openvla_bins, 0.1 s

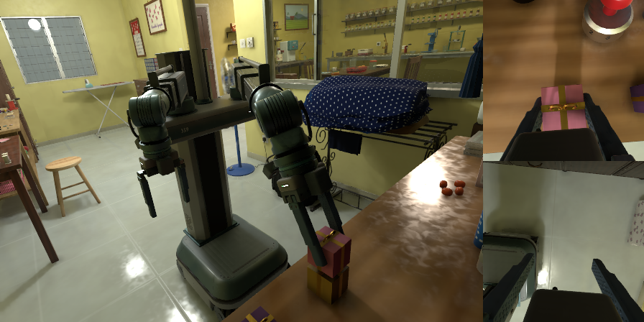R -180 109 671, 10 92 39, -77 31 -55, 80. L 147 145 440, 37 93 1, -78 31 -55, 49. Camera 408, -10 -92 -39

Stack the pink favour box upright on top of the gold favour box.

128 128 128 128 128 128 255 128 127 128 128 129 128 150
